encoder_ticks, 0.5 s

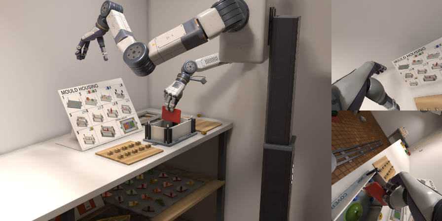R joints 14 57 -46 106 77 -39 -63, 430 -211 147, 26 2 -97, 14 99 5, 0, tips 14 39 123, 23 54 125, 3 53 125, -10 43 56, -22 42 51. L joints 59 16 -39 87 27 -94 34, 671 101 427, 0 0 -100, -100 5 0, 96, tips 15 12 123, 21 -106 124, 4 -106 125, -13 -107 122, -28 -104 102. Torso joints 915. Base. Camera -283 1721 666, 35 -90 -25, -93 -36 0
2210,2693,1524,3254,2924,1601,1327,0,14,39,123,23,54,125,3,53,125,-10,43,56,-22,42,51,2719,2225,1601,3033,2354,983,2439,96,15,12,123,21,-106,124,4,-106,125,-13,-107,122,-28,-104,102,915,0,0,2048

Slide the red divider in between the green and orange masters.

2205,2698,1525,3250,2934,1606,1315,0,15,58,116,21,45,121,5,41,119,-10,43,56,-21,41,52,2719,2225,1601,3033,2354,983,2439,96,15,12,123,21,-106,124,4,-106,125,-13,-107,122,-28,-104,102,915,0,0,2048
